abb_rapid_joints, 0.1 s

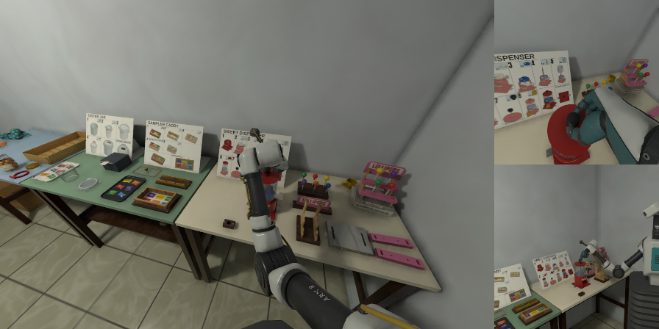R joints 40 -5 94 -31 -94 69, 605 -269 254, 45 17 -88, 33 -94 -1, 15, tips 16 26 124, 16 66 125, 6 45 63, -10 41 57, -22 42 51. Torso joints 364. Base. Camera 91 -27 681, 78 -22 -59, -27 -96 1
MoveAbsJ [40.3,-5.5,94.4,-31.3,-94.1,68.8], vmax, fine, tool0;
g_MoveTo 14.6;
Set_thumb [15.6,25.9,124.3];
Set_index [15.8,66.0,125.4];
Set_middle [6.5,44.8,62.6];
Set_ring [-9.6,41.3,56.6];
Set_little [-21.9,42.0,51.0];
Set_torso [363.7];
Set_base [0.0,0.0,0.0];

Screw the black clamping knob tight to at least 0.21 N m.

MoveAbsJ [45.4,-10.9,79.7,-51.0,-99.1,93.7], vmax, fine, tool0;
g_MoveTo 0.0;
Set_thumb [16.6,48.8,117.3];
Set_index [17.8,45.0,118.4];
Set_middle [6.5,45.0,62.4];
Set_ring [-10.6,43.0,55.8];
Set_little [-21.4,41.7,51.2];
